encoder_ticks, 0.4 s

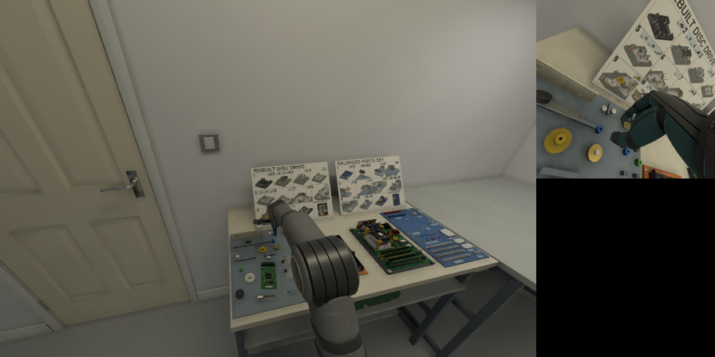R joints -11 26 -10 91 -15 30 31, 599 2 74, -1 0 -100, 95 -30 -1, 12, tips 13 22 104, 13 56 105, 5 36 61. Torso joints 427. Base. Camera 30 142 629, 87 -16 -46, -18 -98 0
1927,2339,1933,3085,1874,2387,2404,12,13,22,104,13,56,105,5,36,61,427,0,0,2048

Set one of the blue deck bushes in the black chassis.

1908,2364,1914,3094,1858,2358,2443,10,13,23,105,13,56,106,5,36,62,427,0,0,2048
